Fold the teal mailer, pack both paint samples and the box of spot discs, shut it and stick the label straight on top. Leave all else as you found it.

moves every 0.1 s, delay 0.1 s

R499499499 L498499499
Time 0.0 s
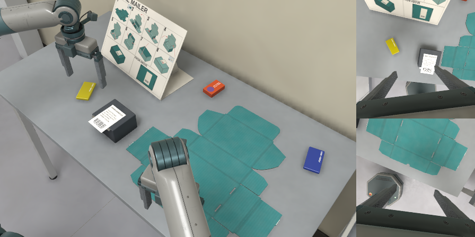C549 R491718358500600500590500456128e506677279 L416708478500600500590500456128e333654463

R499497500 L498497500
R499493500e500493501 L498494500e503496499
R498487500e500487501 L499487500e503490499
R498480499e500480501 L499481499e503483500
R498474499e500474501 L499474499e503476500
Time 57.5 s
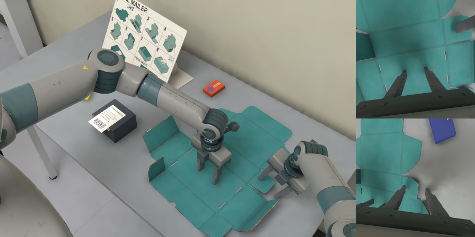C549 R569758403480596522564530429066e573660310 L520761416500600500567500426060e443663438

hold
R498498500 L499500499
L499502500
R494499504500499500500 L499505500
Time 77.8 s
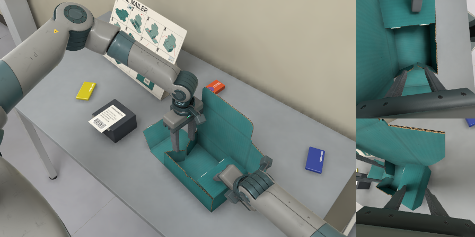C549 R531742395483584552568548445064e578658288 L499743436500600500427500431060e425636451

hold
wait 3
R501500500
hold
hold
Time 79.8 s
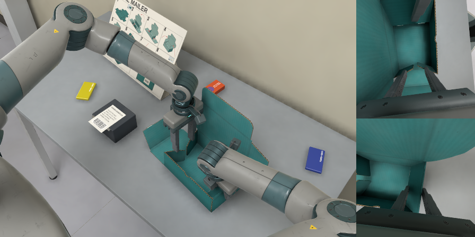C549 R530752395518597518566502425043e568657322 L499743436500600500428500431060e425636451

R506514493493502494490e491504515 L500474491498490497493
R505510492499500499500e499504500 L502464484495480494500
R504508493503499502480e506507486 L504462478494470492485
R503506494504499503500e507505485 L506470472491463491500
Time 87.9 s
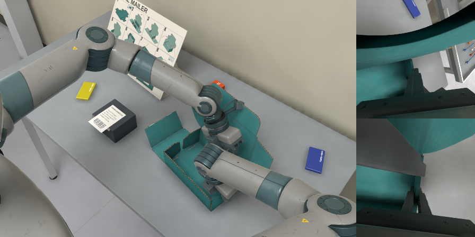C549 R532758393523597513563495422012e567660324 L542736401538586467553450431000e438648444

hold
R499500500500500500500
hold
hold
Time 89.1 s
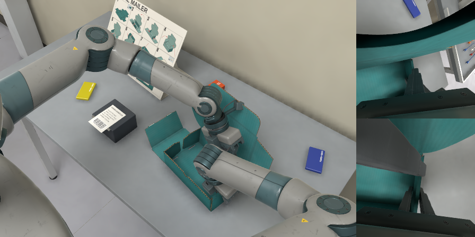C549 R532758393523596512563495422022e566660324 L542737401538586467553450431000e438649444

hold
L499489500500501500500
L496481503
L483479514501501502500
R498499499 L466486526503500503500e474486516
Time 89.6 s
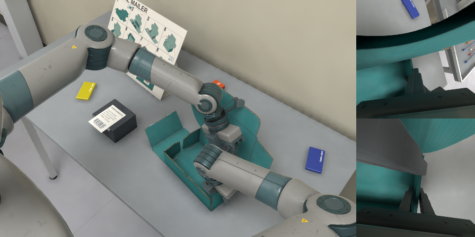C549 R532758393523596512563495422022e566660324 L541733402538586466552450431000e438647444

R497499501502499501500 L451492538504500505500e462484521
R497499502504499503484 L441495545505499506500e455485523
R498499502504499503500 L437497549505499507500e452486522
R499499501 L437498549504499507500e451486520
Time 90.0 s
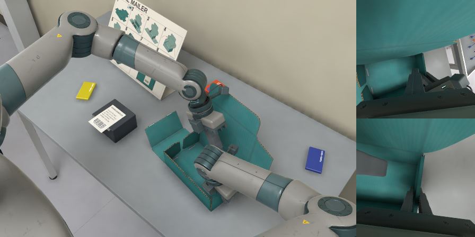C549 R532758393521597515564498423009e567660323 L526731414534589471555456429000e427642450

R502499501501497501500 L438500551504498507500
R504500503500495500500 L438502552503495507500
R507500504500491500500e501494500 L437504552503491507500
R508500506500489500500 L435506550502489506500
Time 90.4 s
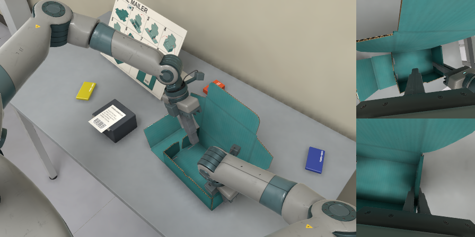C549 R532758394519597517566500425009e568660321 L506731430528593475561463430000e410637457

R508499505500489500500e501496499 L434507548502489506500e447495509
R507499505500491500500e501496499 L434508547502491506500e448497505
R504499503500494500500 L436511547502494506500e453501504
R503499501 L439515548502497505500e457507502
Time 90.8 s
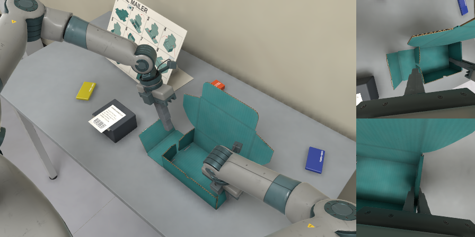C549 R535758396517597519574500433009e569658320 L484733446525595481571469437000e391635460

L445523545501499504500e465512501
L454527539
L469522526
hold
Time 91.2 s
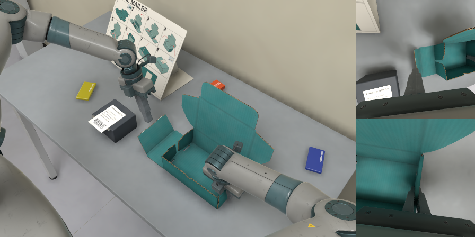C549 R535758396517597520576500434009e569658320 L467741460521596481573472437000e377638460

hold
hold
hold
hold
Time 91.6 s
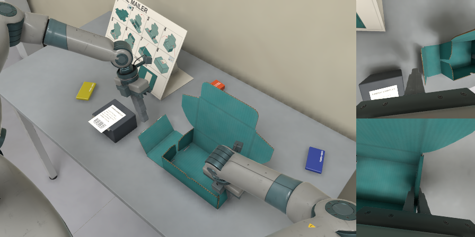C549 R535758396517597520576500435009e569658320 L464743463521596482573472437000e375640460

hold
L501498498
R500499498
hold
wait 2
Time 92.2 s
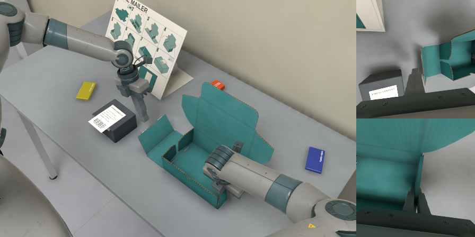C549 R535758396517597520576500434009e569658320 L465743462521596482573472437000e375640460

L502518493501500501500
L505536486502500503500
L509546478504500505500
L514542474506500506500e542514499
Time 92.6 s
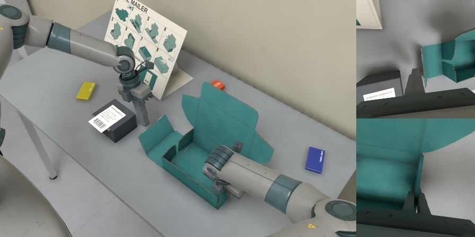C549 R535758396517597519576500434009e569658320 L465749460519597483573474437000e377642460

L517531474507500506500
L517520476507500506500
R498499501500499500504 L517515477
L516511482
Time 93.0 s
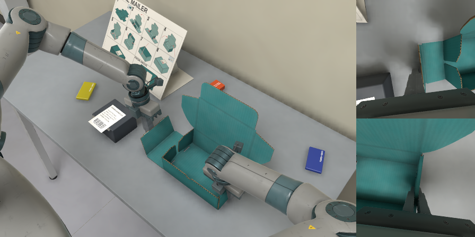C549 R535758396517597519576500435009e569658320 L470759452513599489575483436000e389645460

R500499500500500500500 L512494489499500499500
L507484492496500496500
L506479493493500492500
L506477493491500490500
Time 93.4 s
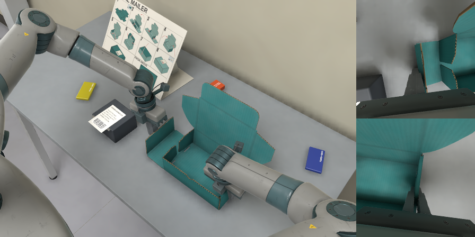C549 R536758396517597519576499435009e569658320 L474759450512599489575484436000e394646459

L507477492489500487500e473504501
L509478491488500486510
L510479489488500483509
L512482488488500481521
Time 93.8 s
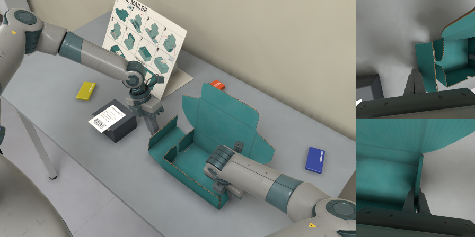C549 R536758396518597519576499435009e569657320 L476751448525594478572466439009e386646460

L515484485490501480500
L518486482492501479516
L520489480494501481500
L521491479497501483500
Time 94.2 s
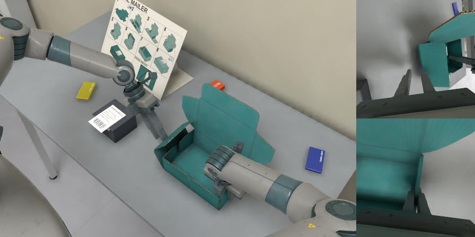C549 R536758396518597519576499435009e569657320 L481746444545584468562445443029e375651459

L522491479501502486500
L521490479505501489504e506500501
L521491479509500493500e517486504
L521491479512499497512
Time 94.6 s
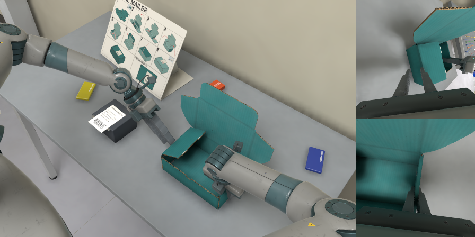C549 R536758396517597519576500435009e569657320 L487744439556577468553437443033e372656458

L522494476513499502500
L525496474513498506522
L521498478509498506500
R493499505499501498490
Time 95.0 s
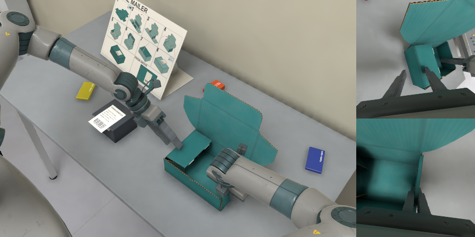C549 R536758395515597520576501435009e571657317 L494742432555582481555448435064e380647460

R499499501500500499504 L503500498
R499499499500500500500
L499498499501500500500
hold
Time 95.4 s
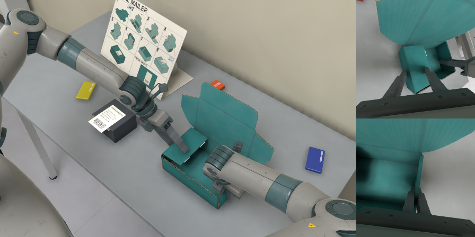C549 R536758396517597519576500435009e569657320 L496742431553584484557451434064e387646460

hold
hold
hold
hold
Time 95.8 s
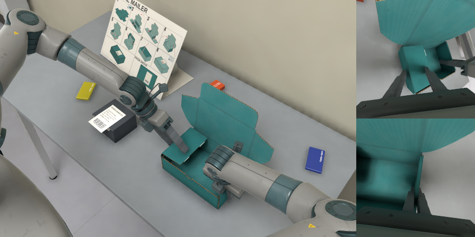C549 R536758396517597520576500435009e569658320 L496742431552584484557452434064e387646460

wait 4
L499500499
hold
hold
hold
L499500498501500501500
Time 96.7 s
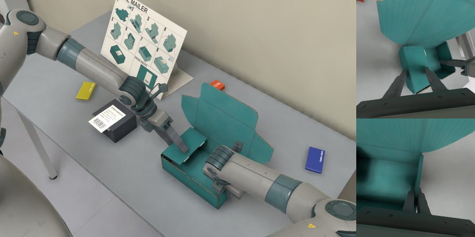C549 R536758396517597520576500435009e569658320 L496742431553584484557452434064e387646460

L499503497505498505500e516496499
L499507496509495510494
L500510496513494515500
L500512498515493517496
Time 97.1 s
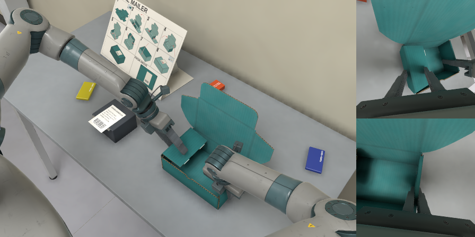C549 R536758396517597519576500435009e569658320 L495744431547588490562459433058e390645459

L499513500516494517500
L498514501516494517494
L496516502515494517500e557497485
L495517503515493517495
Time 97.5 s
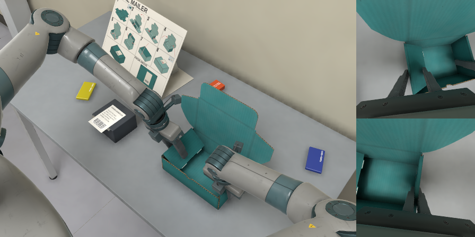C549 R536758396517597520576500435009e569658320 L495748431530595508572483433048e405644457

L494519504514494516500
L494518504512495513495
L493516505509497510500
R499499499500500500527 L492512505505498506490
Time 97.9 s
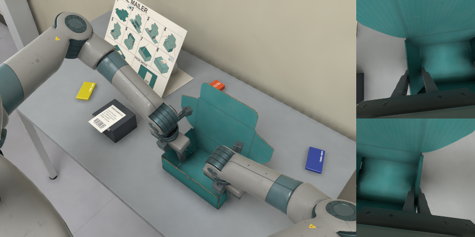C549 R536758396517597520576500435009e569658320 L494755432512596523578505437038e421644453

L493509505501500501500
R499495499 L494508504498501497490
R499478499 L495507503497501496490
R500456500 L496504502498501498490
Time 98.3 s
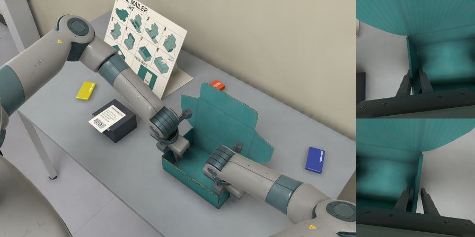C549 R536757396517597520576500435036e569657320 L492757433511596524578507437022e423646452

R499436502e506460499 L498502501499500499490
R496428506500500502500e505455500
R485439524502498509500e501467505 L499501500501500501500
R474456544504496517500e496485512
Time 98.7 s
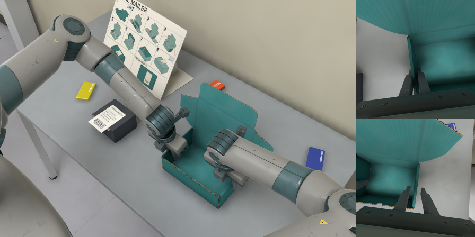C549 R535738397516597520576501435036e571647319 L492758434514597522577503437014e419647453

R462476559506495521500e490505521 L499501500501500501497
R455488565508495522490e485517528 L499501500501500501497
R450496565509496520500e481524532
R448500565510497519480e477529535
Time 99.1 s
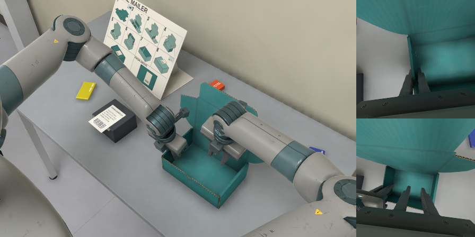C549 R523730415493596526577522439026e569645324 L492758434514597522577504437013e419647453

R447503564510497518500e474532536
R449505562510498517492e471535536
R457514551508498514500e473535529
R469523537506499510495
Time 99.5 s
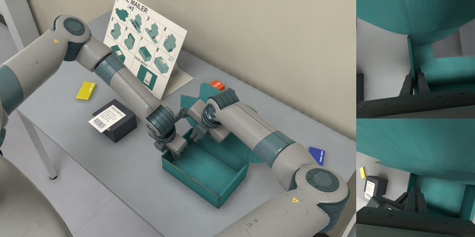C549 R506731436473590534572542445004e561653335 L491758434513597522577504436013e420647453

R482526521
R491523509
R497518502502500501500
R499516499
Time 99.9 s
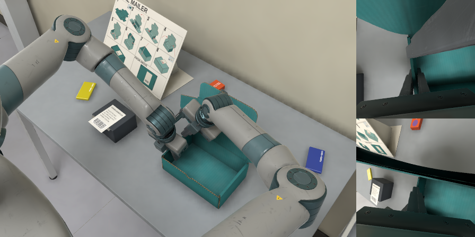C549 R500739443467587537569549447000e554662341 L491758434513597522577504436013e420647453

R500515499
R500517499
R500521499
R500524499
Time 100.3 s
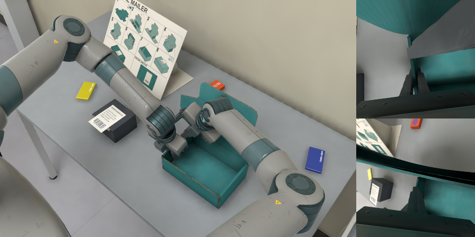C549 R500740443466586539569551448000e554665340 L491758434513597523577505437012e420647453

R500526499
R500527499 L501500498
R500528499
R500529499
